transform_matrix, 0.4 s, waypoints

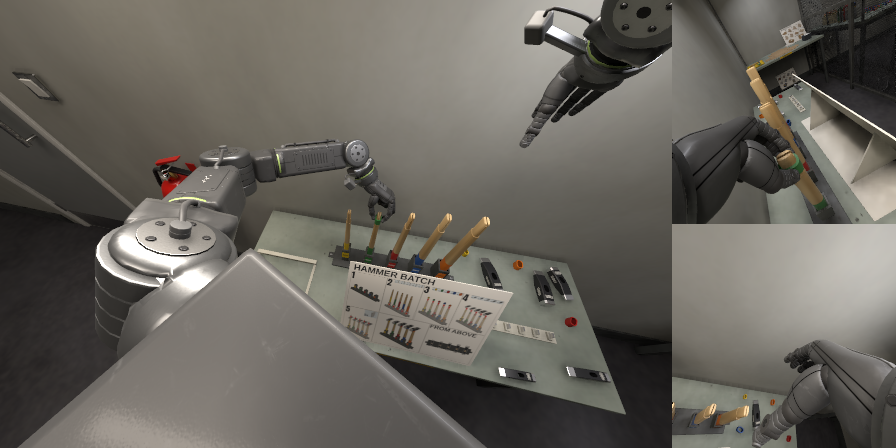R 569 7 627, 0 0 -100, 100 0 0, 81, tips 13 -10 103, 18 89 104, 3 90 105, -11 90 102, -24 88 86. L 495 192 301, -26 -15 -95, -47 88 -1, 14, tips 13 -25 105, 20 -51 105, 5 -52 105, -9 -36 47, -18 -35 43. Base. Head 39 55. Camera 111 46 834, 44 36 -82, 63 -78 0
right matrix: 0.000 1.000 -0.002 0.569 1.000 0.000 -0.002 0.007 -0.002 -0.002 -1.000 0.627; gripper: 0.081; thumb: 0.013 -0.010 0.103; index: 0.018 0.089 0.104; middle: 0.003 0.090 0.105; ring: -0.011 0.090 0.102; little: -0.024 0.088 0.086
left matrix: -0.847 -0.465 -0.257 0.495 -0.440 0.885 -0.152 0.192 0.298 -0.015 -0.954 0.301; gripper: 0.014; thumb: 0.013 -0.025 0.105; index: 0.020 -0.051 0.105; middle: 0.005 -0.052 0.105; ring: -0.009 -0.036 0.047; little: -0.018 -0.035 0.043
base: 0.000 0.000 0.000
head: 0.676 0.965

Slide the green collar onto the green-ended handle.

left matrix: -0.847 -0.465 -0.257 0.495 -0.441 0.885 -0.151 0.192 0.297 -0.014 -0.955 0.289; gripper: 0.000; thumb: 0.014 -0.038 0.101; index: 0.019 -0.044 0.103; middle: 0.005 -0.046 0.103
